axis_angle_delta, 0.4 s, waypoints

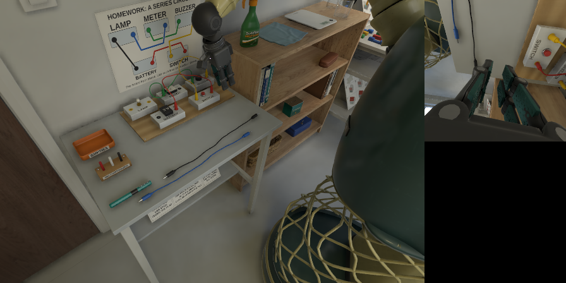R 595 -148 167, -19 -24 -95, 79 -61 0, 21. Base. Camera 344 580 647, 27 -64 -72, -92 -38 0

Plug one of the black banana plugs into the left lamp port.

position: -4.5 -0.4 -3.8; rotation: -0.80 0.56 0.22 25.4
base: 0.0 0.0 0.0
